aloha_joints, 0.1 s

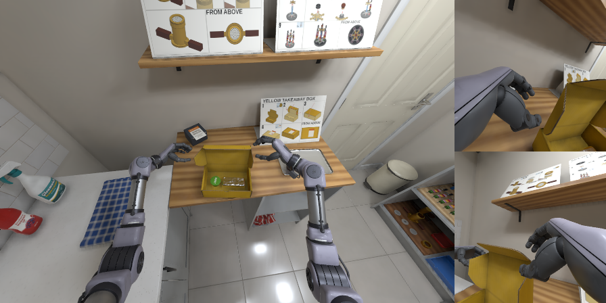R joints 29 10 91 76 -54 -19, 666 -131 266, 30 82 -49, 72 14 68, 36, tips 15 22 124, 23 72 126, 5 72 125, -13 72 122, -34 73 109. L joints 37 12 69 68 -56 2, 713 194 177, 16 -84 -51, -97 -5 -23, 41, tips 15 -19 124, 23 -74 125, 5 -76 125, -13 -74 122, -34 -75 110. Torso joints 652. Base. Head 0 50. Camera 237 0 766, 64 0 -77, 0 -100 0
[0.648, 0.218, 1.210, 1.182, -0.983, 0.042, 0.43, 0.015, -0.019, 0.124, 0.023, -0.074, 0.125, 0.005, -0.076, 0.125, -0.013, -0.074, 0.122, -0.034, -0.075, 0.110, 0.513, 0.179, 1.593, 1.335, -0.941, -0.323, 0.37, 0.015, 0.022, 0.124, 0.023, 0.072, 0.126, 0.005, 0.072, 0.125, -0.013, 0.072, 0.122, -0.034, 0.073, 0.109, 0.652, 0.000, 0.000, 0.000, 0.002, 0.873]

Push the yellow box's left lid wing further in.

[0.699, 0.177, 1.116, 1.123, -0.974, 0.060, 0.52, 0.015, -0.014, 0.124, 0.023, -0.079, 0.125, 0.005, -0.081, 0.125, -0.013, -0.079, 0.122, -0.035, -0.080, 0.110, 0.517, 0.184, 1.625, 1.422, -0.945, -0.464, 0.38, 0.015, 0.021, 0.124, 0.023, 0.072, 0.126, 0.005, 0.072, 0.125, -0.013, 0.073, 0.122, -0.034, 0.073, 0.109, 0.652, 0.000, 0.000, 0.000, 0.002, 0.873]
